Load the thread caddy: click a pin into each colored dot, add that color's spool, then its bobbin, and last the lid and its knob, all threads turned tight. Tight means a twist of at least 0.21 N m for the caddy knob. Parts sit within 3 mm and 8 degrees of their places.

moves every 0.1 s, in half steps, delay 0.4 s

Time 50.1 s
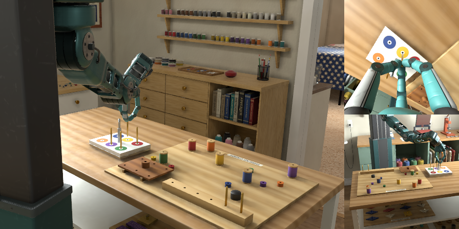C516 R456612626497600509580508441000t500492651i509505651m494504651e457564546

R500508500m518492488
Rm518492488
Rm518493488
Rt501513493m518493489
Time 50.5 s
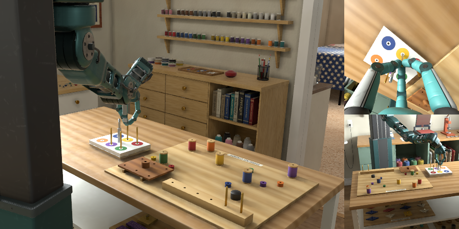C516 R456615626497600509580508441000t500492651i509505651m494504651e457564546

Rt501513493m518493489
Rt501513493m518493489
R500504500t501513492m518493488
R500510500t501513492m518493488
R500516500t501513492m518493488
R500520500t501513493m518493489
R500520500t501513493m517493489
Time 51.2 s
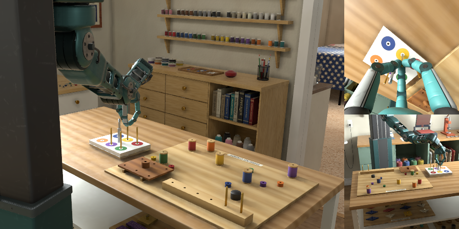C516 R456615626497600509580508441000t500492651i509505651m494503651e457564546

R500522500t501513493m517493489
R500520500t501513493i481488487m517493489
R499520498t501513493m517493489
Rt501513493m517493490
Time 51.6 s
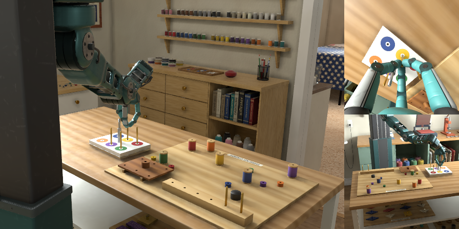C516 R456617626497599510580508441000t500492651i509505651m494503651e457564546

Rt501513493i481488487m517493490
Rt501513493i481488487m517494490
Rt501513493i481488487m517494490
Rt501513493i481488487m517494490
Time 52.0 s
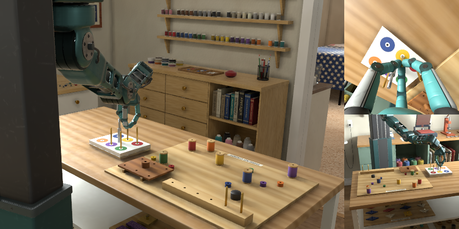C516 R456618626497599511580509441000t500492651i509505651m494503651e457564546

R501514497t500507496i490494494m509497495
R501506497t500501500i499500500m501500500
R500500500t500499500i501500500m499500500
R500498500t500498500i501501500m499501500
R501484497t500498499i501501499m499501499
R506464495500502500500t500497499i502501499m498501499
R521452479498508501500t500497500i502501500m497501500
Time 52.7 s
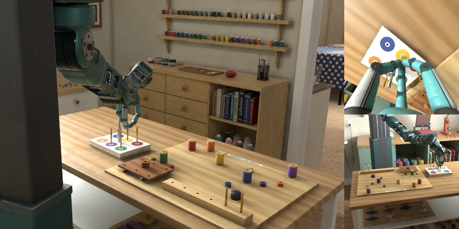C516 R456618626497599510580508441002t500491652i510506652m493504651e457565546

R544454456497516499500m496502501
R563468435497522499500t500497501i502501501m496503501
R572486426498524501500t500497501m496502501
R572498422498526501500i502501501m497502501
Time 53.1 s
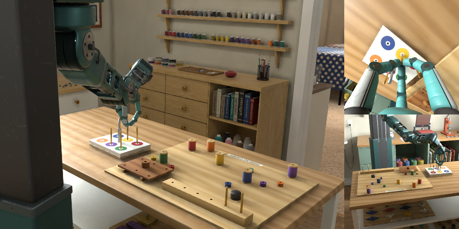C516 R458611624497600509579508439008t500488651i512507651m491505650e458566545

R572502420496526502500
R569502419496528502500
R569500419497528499500t500499500
R566500418497528499500
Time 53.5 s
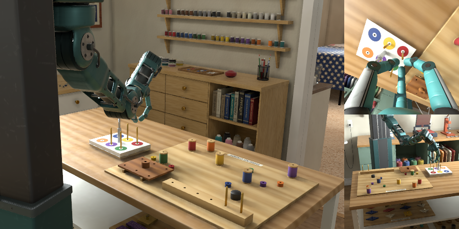C516 R470607611498600509569507428014t500485652i513508652m487507652e463578534

R565502416496530502500
R565502416496530502500
R563502415496530500500
R560502414497532499500
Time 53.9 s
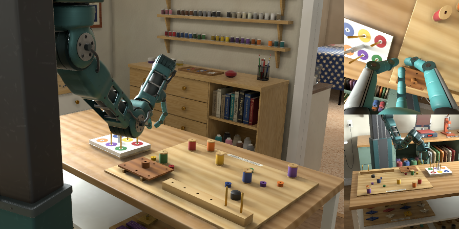C516 R485607593500600508552507415016t500484652i514508652m486508652e468587523

R559502412498532501500
R559500412498534501500
R557500411496534500500
R556502409496534500500
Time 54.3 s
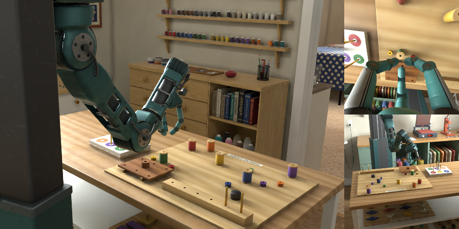C516 R499607575501600506531506405016t500483652i514508652m486508652e472592512

R554502410498534501500
R553502408498536501500
R551500409496536502500
R550500410496536502500
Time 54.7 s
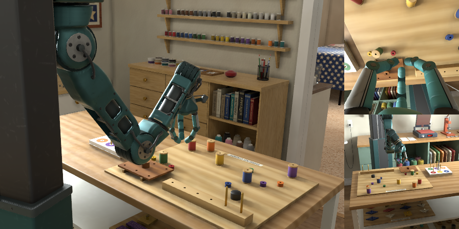C516 R512607555501600505506505400016t500483652i514508652m486508652e475596502

R547502409498536501500
R547502409497538499500
R545500410497538499500
R542500409498536501500
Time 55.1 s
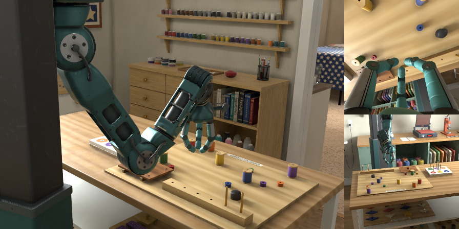C516 R523608535501600503480503402016t500483652i514508652m486508652e478597492

R542500409498536501500
R541500410496536502500
R539500410496536502500
R534502415498532501500
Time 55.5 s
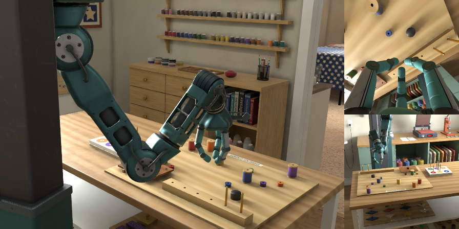C516 R533608515501600502453503412016t500483652i514508652m486508652e480598484

R530504425498528501500
R524508441498524501500
R516512458497518499500
R509512476499510498500
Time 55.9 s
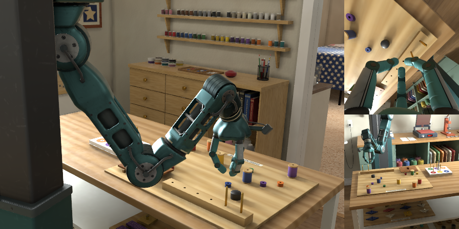C516 R541608495500600501431501427016t500483652i514508652m486508652e483597476

R504508489
hold
hold
hold
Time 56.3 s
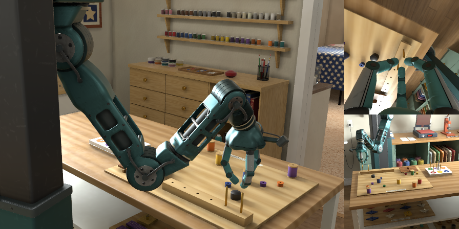C516 R546610484500600500421500439016t500483652i514508652m486508652e483597472

R499510503
R499522503
R498528501
R498526501
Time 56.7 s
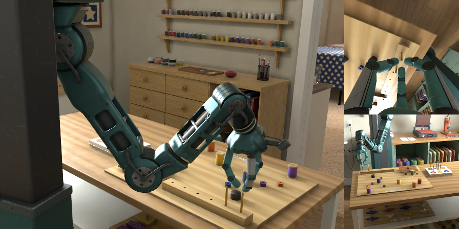C516 R546611483500600500420500440016t500483652i514508652m486508652e483598472

R500522500
R500516500t500502500i498499500m502499500
R500508500500498500500t500504500i496498500m504498500
Rt500504500
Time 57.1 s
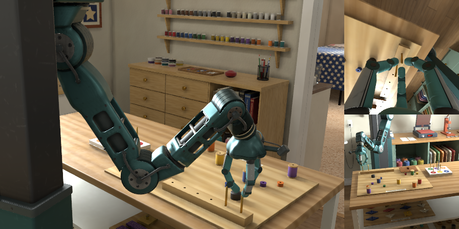C516 R546616483500600500420500440016t500483652i514508652m486508652e480599472

Rt500504500i496497500m504498500
Rt500504500i495497500m504498500
Rt500504500m504498500
Rt500504500i495497500m504498500
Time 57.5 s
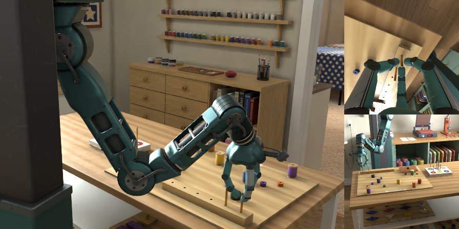C516 R546618483500600500421500439010t500486652i512507653m489506652e479600472

R500496500t500502499i496498498m504498498
R500490500t500508495i488493492m511494493
R500480500500502500500t500514492i481489486m518490487
R500468500t500515491i480488485m519489486
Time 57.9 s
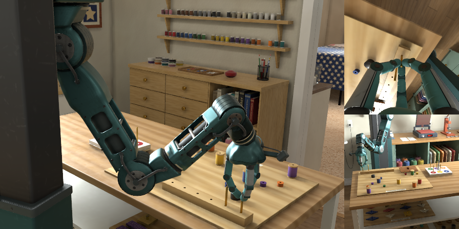C516 R546618483500600500421500439004t500490653i508505653m491505653e479600472

R500462500i481489486
R500464500
R500478500
hold
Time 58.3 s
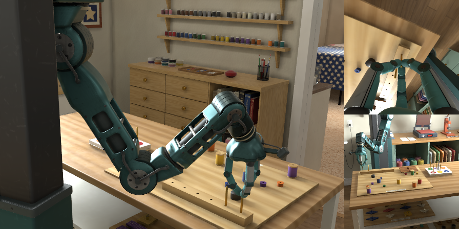C516 R546614483500600500420500440000t500491652i507504652m493504652e481599472

hold
R502492523500494500500
R504484549500488500500
R507484574498480501500
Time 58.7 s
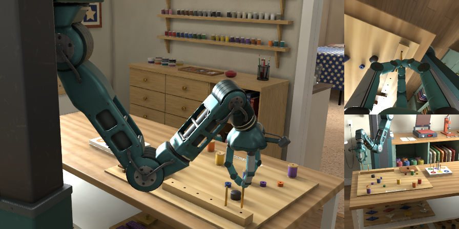C516 R546609483500600500420500440000t500491652i507504652m493504652e484597472

R505488594500476500500
R499490606500474500500
R493490606500474500500
R488486606502472499500
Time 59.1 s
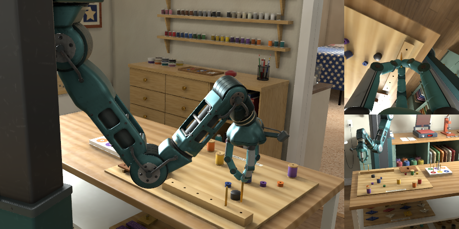C516 R547606492500600500426500433000t500491652i507504652m493504652e487595477

R484484606502472499500
R479484606500474500500
R471484603501476502500
R466482601503476501500
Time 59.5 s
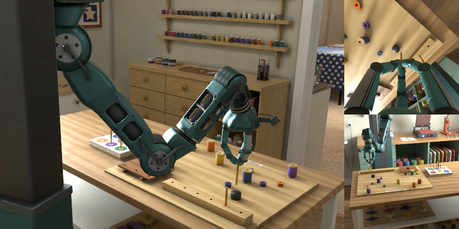C516 R545604518500600500443500418000t500491652i507504652m493504652e489592487

R463480598502474499500
R458480598500474500500
R453480596500476500500
R448480594502476499500
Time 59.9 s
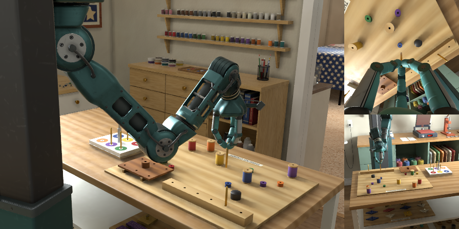C516 R540601538500600499457499410000t500491652i507504652m493504652e490588499

R444478591502476499500
R441478588501476502500
R436478583501478502500
R431478581502478499500
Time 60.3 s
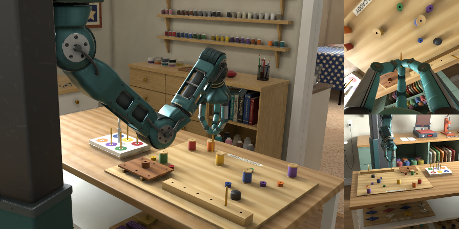C516 R530596558500600499475499403000t500491652i507504652m493504652e488583511

R428480580502476499500
R424480575500476500500
R423480572500478500500
R418482567500478500500
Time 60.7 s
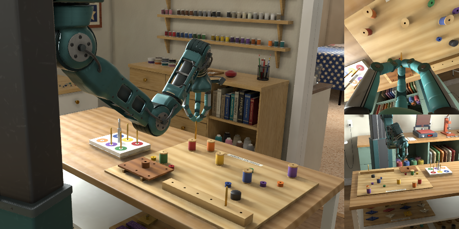C516 R515591579500600500494500400000t500491652i507504652m493504652e483578523

R415482564501478502500
R411482562501478502500
R410484558502478499500
R408486554502478499500
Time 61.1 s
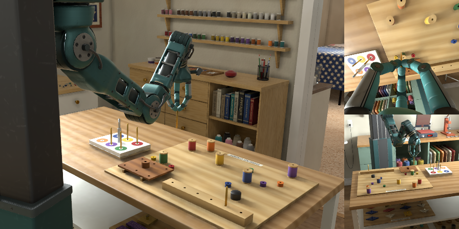C516 R500588593501600499509499400000t500491652i507504652m493504652e476573533

R406486549500478500500
R404486545501478502500
R401490542501478502500
R399496539500478500500
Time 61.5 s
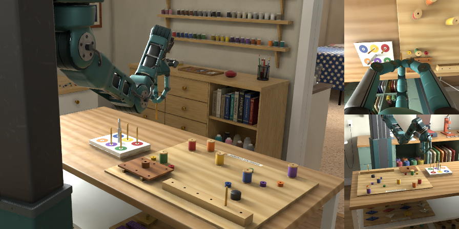C516 R481584606501600499526499403000t500491652i507504652m493504652e466568541

R399502534500480500500
R399514528503480501500
R401530523503480501500
R411548518500482500500
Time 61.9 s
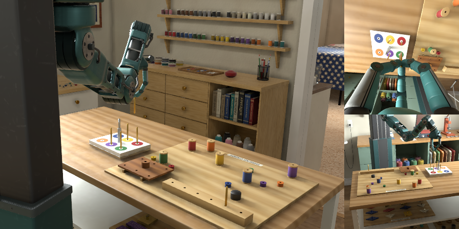C516 R459582615501600499541499409000t500491652i507504652m493504652e455563547

R423562515500486500500
R451570509501490502500
R477570503
R496558500
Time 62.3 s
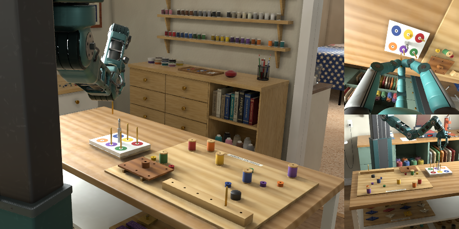C516 R438588621501600499554499416000t500491652i507504652m493504652e444563549

R500542500
R502522499
hold
hold
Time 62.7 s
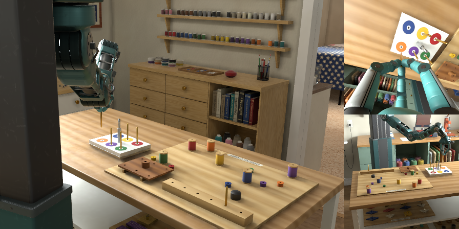C516 R431603622500600499558499418000t500491652i507504652m493504652e440568546

Rm518488487
R500502500m518488487
R501512502m518488487
R502524504m518488487
R502530504m518488487
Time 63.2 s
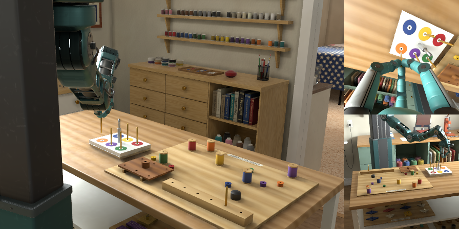C516 R431606622500600500558500418000t500491652i507504652m493504652e440569545

R502528504m518488487
R501522502m518488487
R501516502m518488487
R500514500m518488487
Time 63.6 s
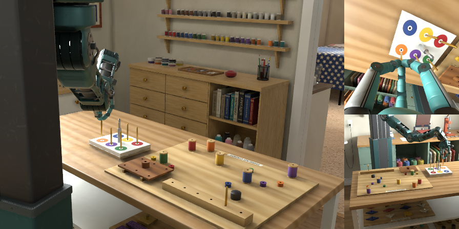C516 R431610622500600500558500418000t500491652i507504652m493504652e441570545

R500512500m518488487
Rm518488487
Rm518488487
Rm518488487
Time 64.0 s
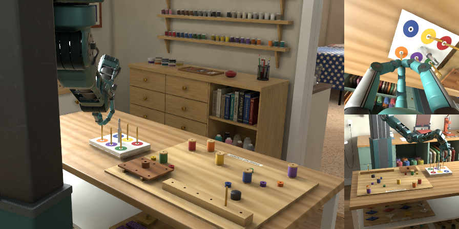C516 R432614623500600500558500418000t500491652i507504652m493504652e441571544

Rm518488487
R500502500m518488487
R499508498m518488487
R499514498m518488487
R500518500m518488487
R500520500i482489487m518488487
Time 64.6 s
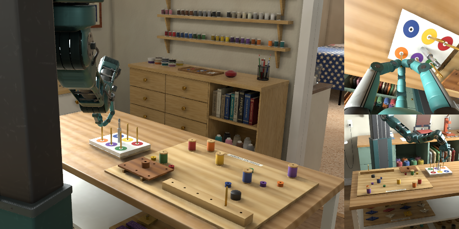C516 R432615623500600500558500418000t500491652i507504652m493504652e441571544

R500522500i482489487m518488487
R501524497i482489487m517488487
R500520500i482489487m517488487
Ri482489487m517488487
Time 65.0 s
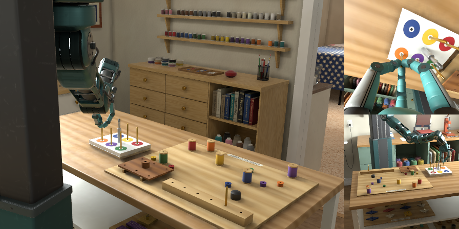C516 R432617623500600500558500418000t500491651i507504652m493504652e441571544

R500520500i482489487m517488487
Ri482489487m517488487
Ri482489487m517488487
Ri482489488m517488488
